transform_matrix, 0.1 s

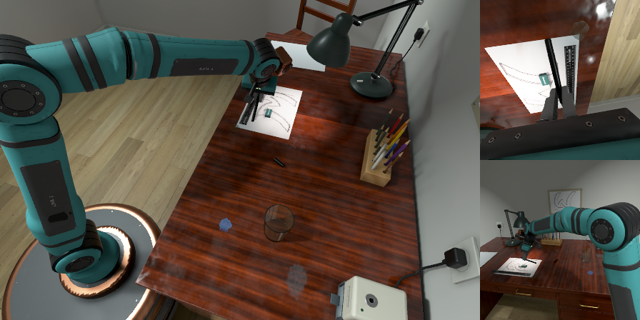R 820 105 108, 19 30 -93, -75 66 6, 10. Camera 399 -502 726, 29 52 -81, 87 -50 0
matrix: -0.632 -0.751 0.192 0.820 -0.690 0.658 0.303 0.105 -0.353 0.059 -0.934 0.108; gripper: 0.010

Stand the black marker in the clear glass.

matrix: -0.575 -0.758 0.308 0.777 -0.632 0.651 0.421 0.056 -0.520 0.047 -0.853 0.139; gripper: 0.000
